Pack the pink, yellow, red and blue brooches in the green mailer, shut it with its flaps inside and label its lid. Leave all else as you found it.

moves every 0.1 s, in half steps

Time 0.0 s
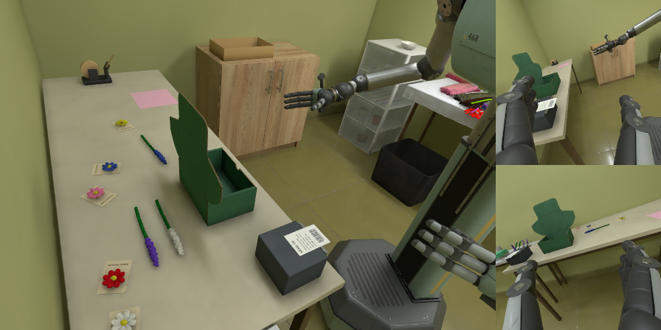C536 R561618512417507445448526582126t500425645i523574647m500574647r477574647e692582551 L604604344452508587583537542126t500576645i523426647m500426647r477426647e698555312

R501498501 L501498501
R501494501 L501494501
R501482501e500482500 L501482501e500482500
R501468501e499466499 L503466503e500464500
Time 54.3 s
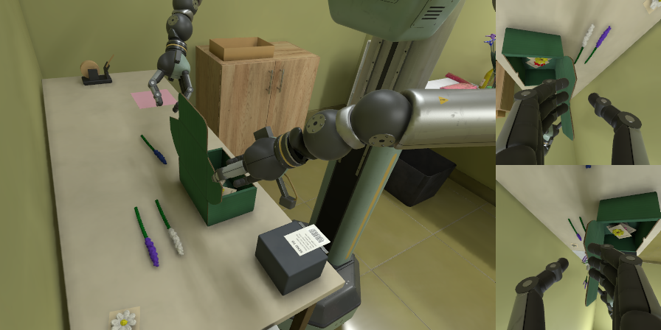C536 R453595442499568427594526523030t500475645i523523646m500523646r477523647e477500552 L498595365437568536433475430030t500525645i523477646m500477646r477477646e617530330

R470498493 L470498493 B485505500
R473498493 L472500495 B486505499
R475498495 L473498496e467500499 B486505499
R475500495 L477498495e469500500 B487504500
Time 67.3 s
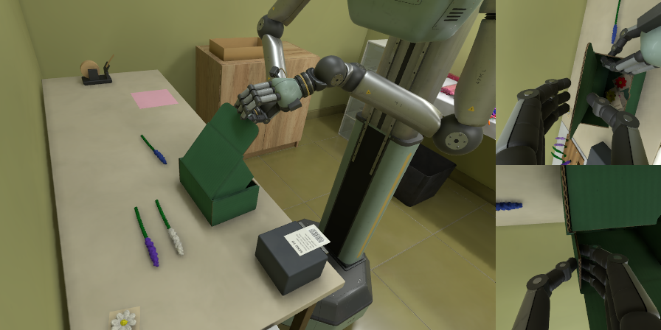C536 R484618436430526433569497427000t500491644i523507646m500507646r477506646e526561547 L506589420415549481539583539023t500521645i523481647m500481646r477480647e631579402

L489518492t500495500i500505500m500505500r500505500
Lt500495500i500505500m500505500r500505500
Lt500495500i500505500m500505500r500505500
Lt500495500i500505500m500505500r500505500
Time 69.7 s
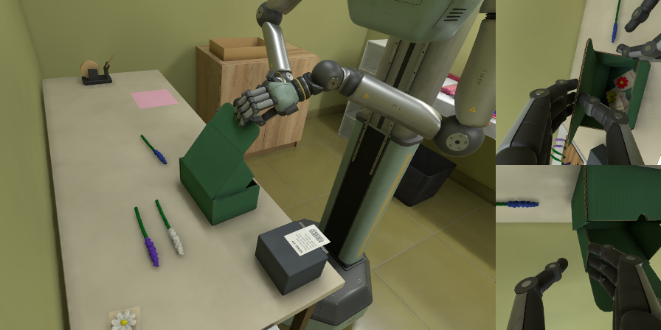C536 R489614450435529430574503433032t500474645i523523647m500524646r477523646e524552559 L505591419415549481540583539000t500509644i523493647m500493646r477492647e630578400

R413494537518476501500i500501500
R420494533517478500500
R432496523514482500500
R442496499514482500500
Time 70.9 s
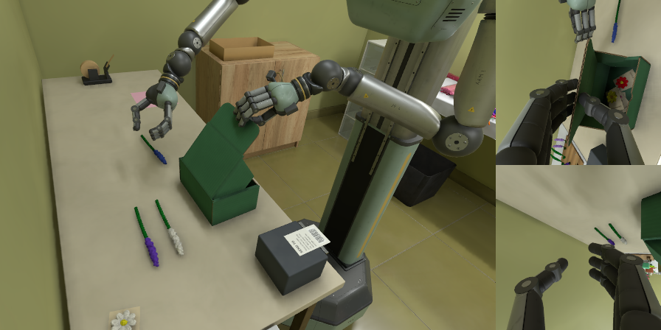C536 R436614433475559423596523486032t500474645i523524647m500524646r477524646e495531543 L504591419415550481540583539000t500509644i523493647m500493646r477492647e630579400

R469502461514484500500
R494510463513486501500
R517516457513486501500
R535524439516480501500
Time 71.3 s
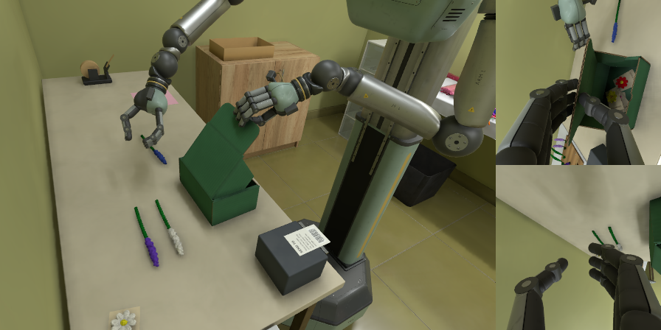C536 R436617424484566427597524500032t500474645i523524647m500524646r477524646e490530530 L504591419415549481540583539000t500509644i523493646m500493646r477492647e630579400

R549536425521476501500
R555538416521474501500
R559540418521474501500
R559542420520474503500
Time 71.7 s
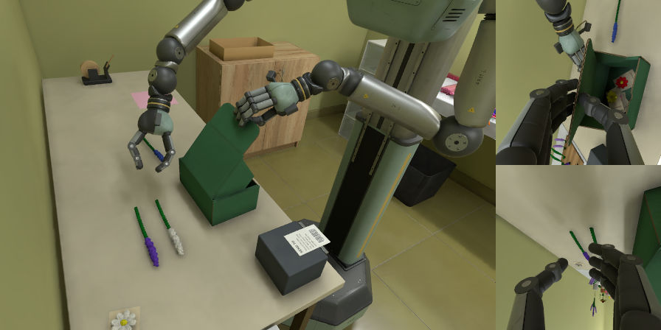C536 R448627406497577436595523524032t500474645i523524647m500524646r477524646e489531508 L504591419415550481540583539000t500509644i523493647m500493646r477492647e630579400

R560542422520476503500
R557538427520478506500
R555534433517482508500
R542526454510490510500
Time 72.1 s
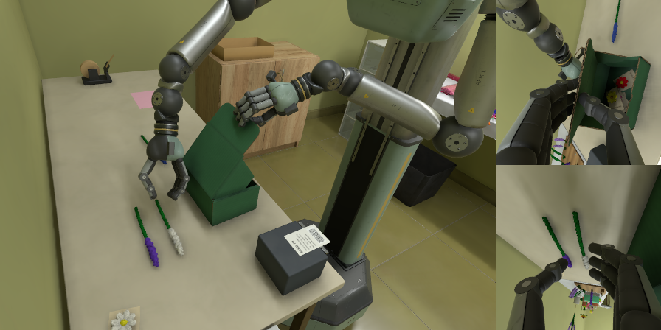C536 R460636391503585447588522541032t500474645i523524647m500524646r477524646e496532483 L504591419415549481540583539000t500509644i523493647m500493646r477492647e630579400

R534516474506494506500
R527506498504494499500
R526500508504494493500
R514498511503496494500
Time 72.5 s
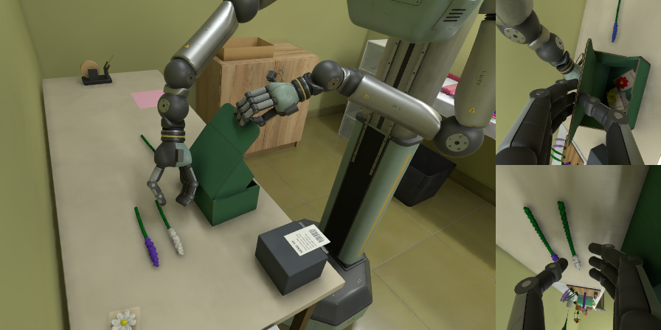C536 R465637390507586450587520545032t500474645i523524647m500524646r477524646e498533478 L505591419415549481540583539000t500509644i523493646m500493646r477492647e630579400

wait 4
Lr500509496
hold
hold
R503496503 L510510507493500507500
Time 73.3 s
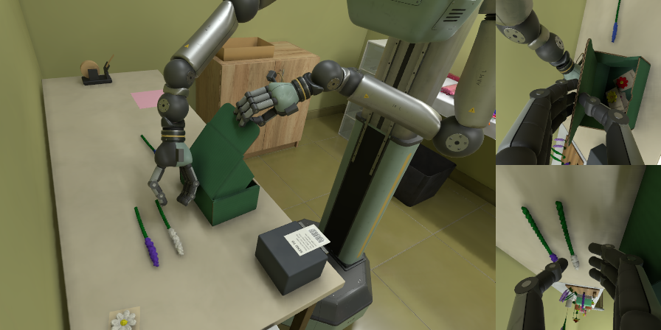C536 R465637390507586450587519546032t500474645i523524647m500524646r477524646e498533478 L505591419415549481540583539000t500509644i523493646m500493646r477492647e630579400

R504496504 L520520514487502516500
L526526517485502518500
R506498503 L524526515485502518500
L523528514485502518500t500487495r500509496
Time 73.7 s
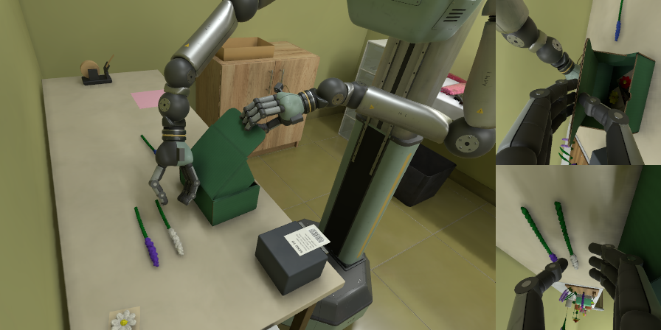C536 R466637391507586450587520546032t500474645i523524647m500524646r477524646e497532479 L509596422409535477528592528000t500509644i523493647m500493646r477493647e637578399

L521530513485500518500
L520530511486500517500
L520532511485500518500
L521542513479500521500
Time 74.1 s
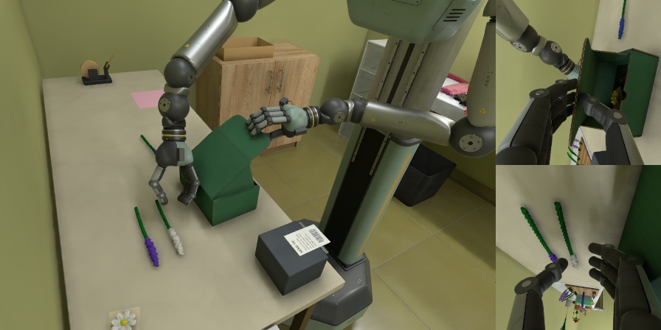C536 R466637391507586450587519546032t500474645i523524647m500524646r477524646e497532479 L513603425405518475514598517000t500508645i523492647m500493647r477493646e640578400

L524554515475500523500
L521562513472500523500t500488494i500510496
L517562508473500521500
L507546501478500520500
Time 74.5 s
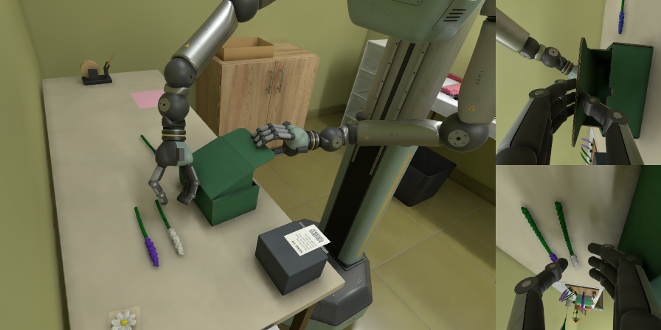C536 R465637391507586450587520546031t500474645i523523647m500523646r477524646e497533479 L518615428403497474498600498000t500508645i523492647m500493647r477494646e638579407

L499528496480498517500
L491510492483498514500
Rm500502500 L486498489487498513500i500512495r500506497e463502514
R509500503501500499500 L482492485489498511500
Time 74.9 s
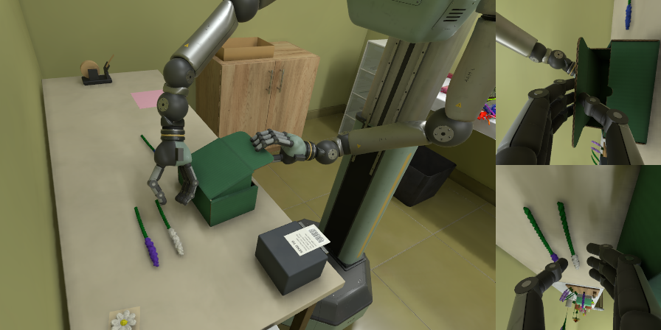C536 R465637390507586450587520546029t500474645i523521646m500521646r477524646e498532479 L517617427404484475486598487000t500508644i523490647m500492647r477495646e632579412

Ri500504500m500504501 L479490482489498509500
Rm500506501 L477490480492496506500
Ri500506501m500507501 L476488479492496503500i500515494m500509496
Ri500507501m500507501 L474490480492496503500
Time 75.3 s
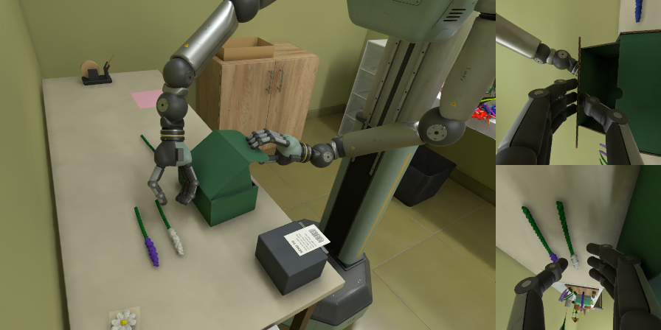C536 R465637390508586450587519546031t500474645i523522647m500522647r477524646e498532478 L513615424406478476482597481000t500508645i523492647m500492646r477493646e628579413

Rm500506500 L477492483493496501500i500512495
R507498504i500505500 L479490485494498500500
Rm500504500 L482490485496498499500
L482492485494498497500
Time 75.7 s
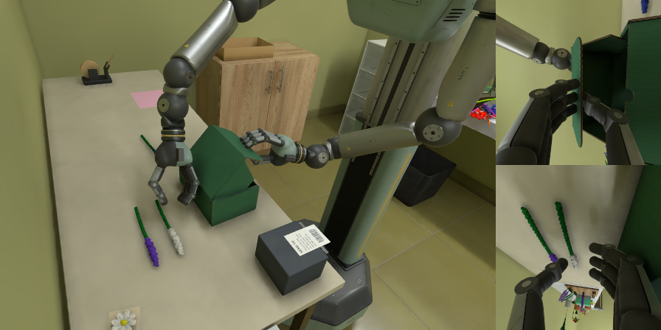C536 R465637391508586450587519546033t500474645i523525647m500525647r477524646e498532478 L509613422406477475482596477000t500509645i523493646m500493646r477493646e625579412

Rm500503500 L482492485494498497500t500490495i500507497m500506498r500505498
L487492490500498494500t500496498i500502499m500502499r500502499
Ri500502500m500502500 L497492497506498489500t500500499i500499500m500499500r500499500
Ri500501500m500501500 L507488501510500482500t500500499
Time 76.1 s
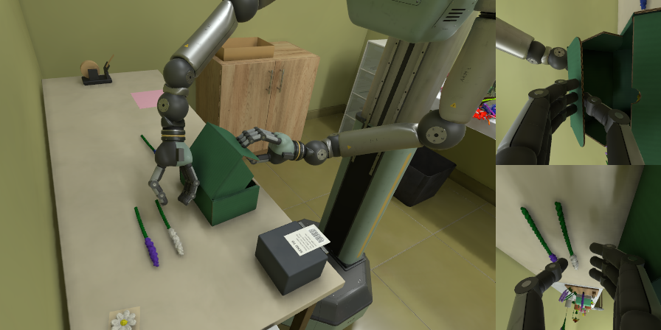C536 R465637391508586450587519546034t500474645i523526647m500526647r477524646e498532479 L507612421405483474489597478001t500511645i523492646m500492646r477492646e625579408

L510482504515500476500i500499500m500499500r500499500
L510478504521500473500t500500499i500499500m500499500r500499500
Ri500499500m500500499 L509474506522500472500t500502500i500497500m500497500r500497500e527492459
Rm500499500 L507472504522500469500t500507500i500492500m500492500r500492500
